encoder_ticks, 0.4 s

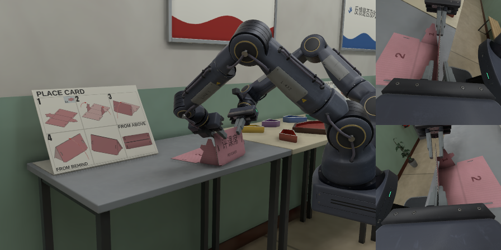R joints -3 48 0 83 39 66 76, 507 -6 99, -19 81 -56, 97 7 -23, 2. L joints 22 41 16 88 26 66 79, 499 132 104, -8 -82 -57, -97 -7 23, 24. Torso joints 427. Camera -172 1211 365, 59 -79 -17, -80 -60 0
2014,2596,2044,2991,2494,2799,2910,2,2302,2511,2228,3046,2342,2802,2948,24,427

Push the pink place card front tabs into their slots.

2014,2597,2044,2991,2494,2799,2910,0,2302,2510,2228,3047,2342,2802,2948,0,427
